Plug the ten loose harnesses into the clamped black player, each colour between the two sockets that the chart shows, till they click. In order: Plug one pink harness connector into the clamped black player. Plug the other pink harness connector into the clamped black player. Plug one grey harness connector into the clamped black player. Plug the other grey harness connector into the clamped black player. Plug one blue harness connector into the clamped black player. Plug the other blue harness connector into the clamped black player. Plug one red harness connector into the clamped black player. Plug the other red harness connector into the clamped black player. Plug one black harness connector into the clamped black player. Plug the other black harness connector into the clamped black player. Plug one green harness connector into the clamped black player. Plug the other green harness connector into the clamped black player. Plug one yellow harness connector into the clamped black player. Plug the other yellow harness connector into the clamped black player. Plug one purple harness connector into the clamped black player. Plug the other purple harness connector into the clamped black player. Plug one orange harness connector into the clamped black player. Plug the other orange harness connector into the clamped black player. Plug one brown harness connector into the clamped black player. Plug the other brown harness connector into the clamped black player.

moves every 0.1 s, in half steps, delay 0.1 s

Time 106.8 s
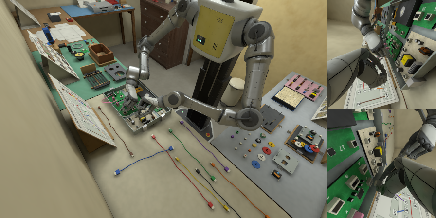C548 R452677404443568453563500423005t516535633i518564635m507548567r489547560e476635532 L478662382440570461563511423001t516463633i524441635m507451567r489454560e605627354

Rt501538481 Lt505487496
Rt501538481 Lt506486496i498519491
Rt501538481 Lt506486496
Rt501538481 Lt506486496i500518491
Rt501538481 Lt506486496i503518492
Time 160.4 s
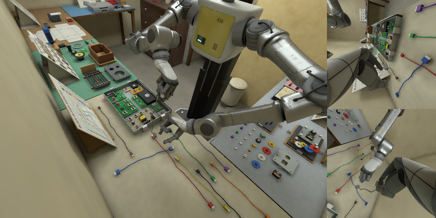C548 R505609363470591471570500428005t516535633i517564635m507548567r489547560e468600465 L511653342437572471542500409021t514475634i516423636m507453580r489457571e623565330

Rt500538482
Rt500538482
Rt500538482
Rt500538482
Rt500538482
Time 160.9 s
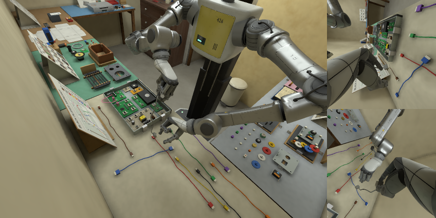C548 R505609363470591471570500428005t516535633i517564635m507548567r489547560e468600465 L511653342437572471542500409021t514475634i516423636m507453580r489457571e623565330

Rt500538482
Rt500538482
Rt500538482
Rt500538482
Rt499538482
Rt499538482
Rt499538482
Rt499538482
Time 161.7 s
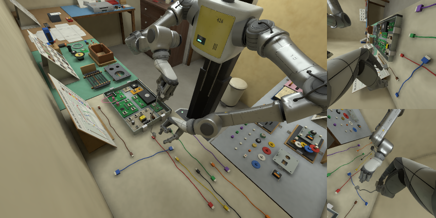C548 R505609363470591471570500428005t516535633i517564635m507548567r489547560e468600465 L511653342437572471542500409021t514475634i516423636m507453580r489457571e623565330

Rt499538482
Rt499538482
Rt499538482
Rt499538482
Rt499538482
Rt499538482
Rt499538482
Rt499538482
Rt499538482
Rt499538482
Rt499538482i507462478
Rt499538482
Rt499538482
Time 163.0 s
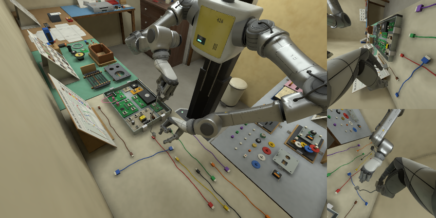C548 R505609363470591471570500428005t516535633i518564635m507548567r489547560e468600465 L511653342437572471542500409021t514475634i516423636m507453580r489457571e623565330

Rt499538482i506463479
Rt499538482
Rt499538482
Rt499538482
Rt499538482
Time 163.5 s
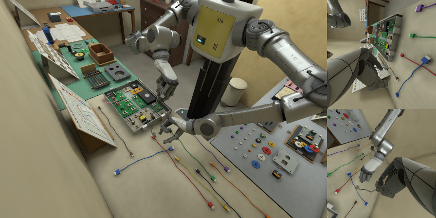C548 R505609363470591471570500428005t516535633i518564635m507548567r489547560e468600465 L511653342437572471542500409021t514475634i516423636m507453580r489457571e623565330

Rt499538482
Rt499538482
Rt499538482
Rt499538482
Rt499538482
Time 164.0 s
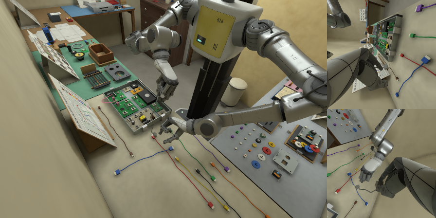C548 R505609363470591471570500428005t516535633i518564635m507548567r489547560e468600465 L511653342437572471542500409021t514475634i516423636m507453580r489457571e623565330

Rt499538482
Rt499538482
Rt499538482
Rt499538482
Rt499538482
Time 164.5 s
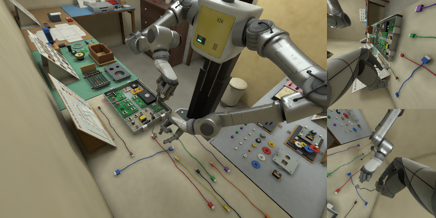C548 R505609363470591471570500428005t516535633i518564635m507548567r489547560e468600465 L511653342437572471542500409021t514475634i516423636m507453580r489457571e623565330

Rt499538482
Rt499538482
Rt499538482
Rt499538482
Rt499538482
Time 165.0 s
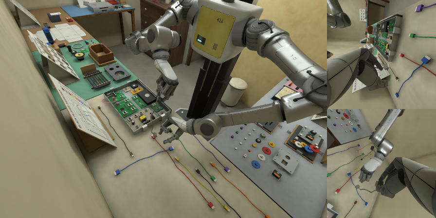C548 R505609363470591471570500428005t516535633i518564635m507548567r489547560e468600465 L511653342437572471542500409021t514475634i516423636m507453580r489457571e623565330

Rt499538482
Rt499538482
Rt499538482
Rt499538482
Rt499538482
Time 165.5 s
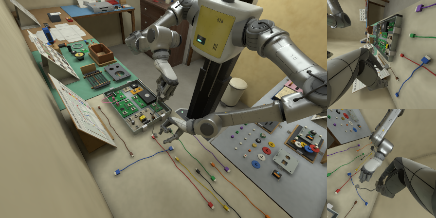C548 R505609363470591471570500428005t516535633i518564635m507548567r489547560e468600465 L511653342437572471542500409021t514475634i516423636m507453580r489457571e623565330

Rt499538482
Rt499538482
Rt499538482
Rt499538482
Rt499538482
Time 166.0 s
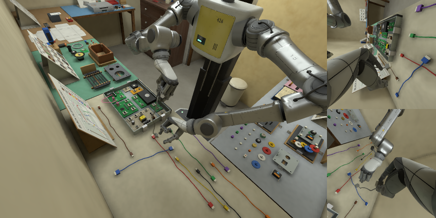C548 R505609363470591471570500428005t516535633i518564635m507548567r489547560e468600465 L511653342437572471542500409021t514475634i516423636m507453580r489457571e623565330

Rt499538482
Rt499538482
Rt499537482
Rt499537482
Rt499538482
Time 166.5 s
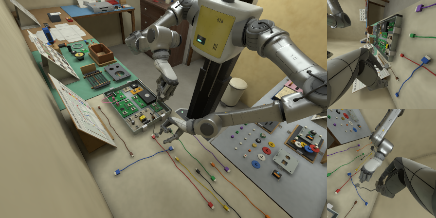C548 R505609363470591471570500428005t516535633i518564635m507548567r489547560e468600465 L511653342437572471542500409021t514475634i516423636m507453580r489457571e623565330

Rt499538482
Rt499538482
Rt499537482
Rt499537482
Rt499538482
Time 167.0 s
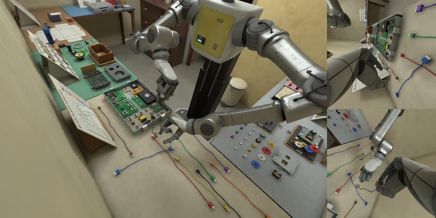C548 R505609363470591471570500428005t516535633i518564635m507548567r489547560e468600465 L511653342437572471542500409021t514475634i516423636m507453580r489457571e623565330

Rt499538482
Rt499537482
Rt499537482
Rt499537482
Rt500538482
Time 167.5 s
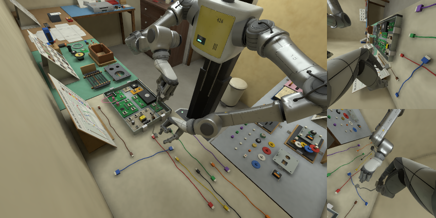C548 R505609363470591471570500428005t516535633i518564635m507548567r489547560e468600465 L511653342437572471542500409021t514475634i516423636m507453580r489457571e623565330

Rt500538482
Rt500537482
Rt500537482
Rt500537482
Rt500537482
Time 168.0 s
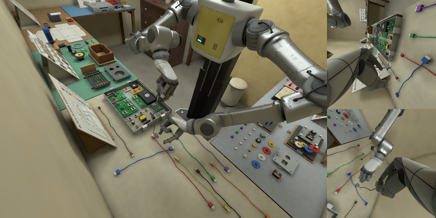C548 R505609363470591471570500428005t516535633i518564635m507548567r489547560e468600465 L511653342437572471542500409021t514475634i516423636m507453580r489457571e623565330

Rt500537482
Rt500537482
Rt500537482
Rt500537482
Rt500537482
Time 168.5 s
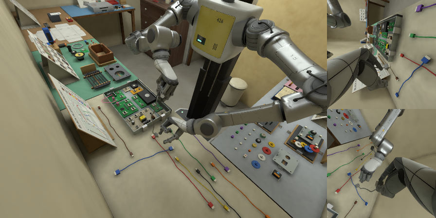C548 R505609363470591471570500428005t516535633i518564635m507548567r489547560e468600465 L511653342437572471542500409021t514475634i516423636m507453580r489457571e623565330

Rt500537482
Rt500537482
Rt500537482
Rt500537482
Rt500537482
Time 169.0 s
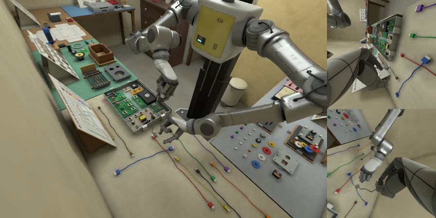C548 R505609363470591471570500428005t516535633i518564635m507548567r489547560e468600465 L511653342437572471542500409021t514475634i516423636m507453580r489457571e623565330

Rt500537482
Rt500537482
Rt500537482
Rt500537482
Rt500537482
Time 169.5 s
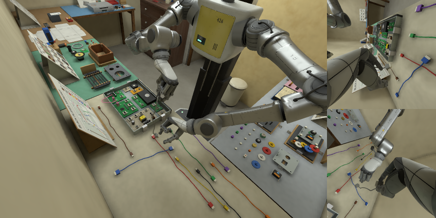C548 R505609363470591471570500428005t516535633i518564635m507548567r489547560e468600465 L511653342437572471542500409021t514475634i516423636m507453580r489457571e623565330

Rt500537482i506462478
Rt500537482
Rt500537482
Rt500537482
Rt500537482
Rt500537482
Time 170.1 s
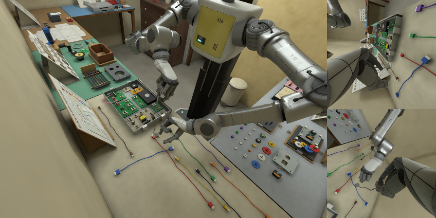C548 R505609363470591471570500428005t516535633i518564635m507548567r489547560e468600465 L511653342437572471542500409021t514475634i516423636m507453580r489457571e623565330

Rt500537482
Rt500537482
Rt500537482
Rt500537482
Rt500537482
Rt500537482
Rt500537482
Rt500537482
Rt500537482
Rt500537482
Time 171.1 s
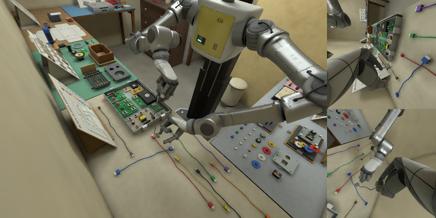C548 R505609363470591471570500428005t516535633i518564635m507548567r489547560e468600465 L511653342437572471542500409021t514475634i516423636m507453580r489457571e623565330

Rt500537482
Rt500537482
Rt500537482
Rt501537482
Rt501537482
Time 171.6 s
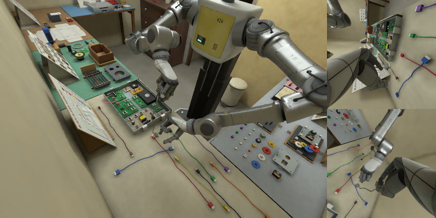C548 R505609363470591471570500428005t516535633i518564635m507548567r489547560e468600465 L511653342437572471542500409021t514475634i516423636m507453580r489457571e623565330

Rt501537482
Rt501537482
Rt501537482
Rt501537482
Rt501537482
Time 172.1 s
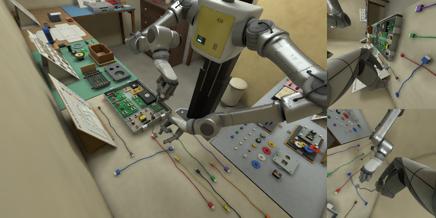C548 R505609363470591471570500428005t516535633i518564635m507548567r489547560e468600465 L511653342437572471542500409021t514475634i516423636m507453580r489457571e623565330

Rt501537482
Rt501537482
Rt501537482
Rt501537482
Rt501537482
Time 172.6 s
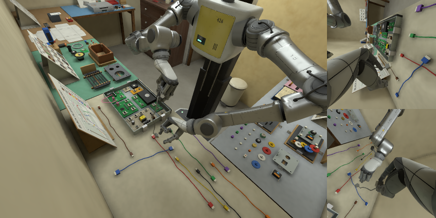C548 R505609363470591471570500428005t516535633i518564635m507548567r489547560e468600465 L511653342437572471542500409021t514475634i516423636m507453580r489457571e623565330

Rt501537482
Rt501537482
Rt501537482
Rt501537482
Rt501537482
Rt501537482
Rt501537482
Rt501537482
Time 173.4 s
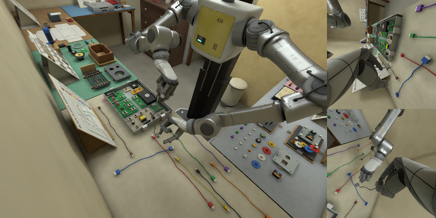C548 R505609363470591471570500428005t516535633i518564635m507548567r489547560e468600465 L511653342437572471542500409021t514475634i516423636m507453580r489457571e623565330

Rt501537482
Rt501537482
Rt501537482
Rt501537482
Rt501537482
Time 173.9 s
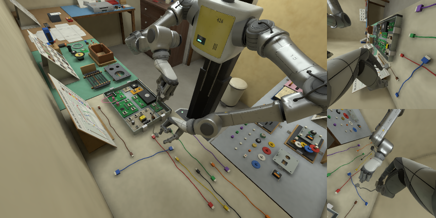C548 R505609363470591471570500428005t516535633i518564635m507548567r489547560e468600465 L511653342437572471542500409021t514475634i516423636m507453580r489457571e623565330

Rt501537482
Rt501537482
Rt501537482
Rt501537482
Rt501537482
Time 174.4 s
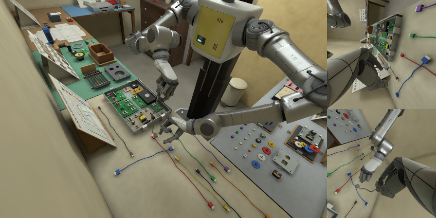C548 R505609363470591471570500428005t516535633i518564635m507548567r489547560e468600465 L511653342437572471542500409021t514475634i516423636m507453580r489457571e623565330

Rt502537482
Rt502537482
Rt502537482
Rt502537482
Rt502537482
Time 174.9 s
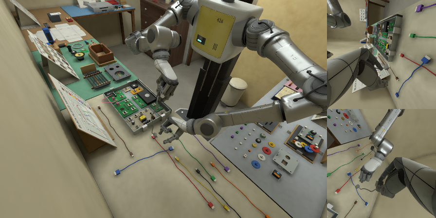C548 R505609363470591471570500428005t516535633i518564635m507548567r489547560e468600465 L511653342437572471542500409021t514475634i516423636m507453580r489457571e623565330

Rt502537482
Rt502537482
Rt502537482
Rt502537482
Rt502537482
Rt502537482
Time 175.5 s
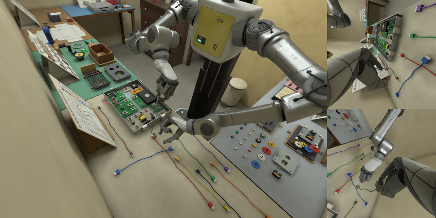C548 R505609363470591471570500428005t516535633i518564635m507548567r489547560e468600465 L511653342437572471542500409021t514475634i516423636m507453580r489457571e623565330

Rt502537482
Rt502537482
Rt502537482
Rt502537482
Rt502537482
Rt502537483
Rt502537483
Rt502537482
